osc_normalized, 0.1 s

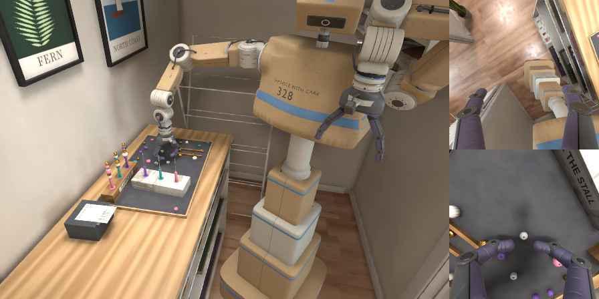R 295 -523 37, 1 0 -100, 97 -24 1, 29, tips 0 -23 130, 0 22 131. L 333 237 456, 0 0 -100, 0 -100 0, 126, tips 0 75 146, 0 -74 147. Base. Camera 978 363 806, -66 -52 -54, -64 77 4

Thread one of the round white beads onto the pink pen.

[-0.001, -0.002, -0.008, 0.000, 0.000, 0.000, 0.55, 0.000, 0.000, 0.000, 0.000, 0.000, 0.000, 0.000, 0.000, 0.000, 0.000, 0.000, 0.000, -1.00, 0.000, 0.000, 0.000, 0.000, 0.000, 0.000, 0.000, 0.000, 0.000]
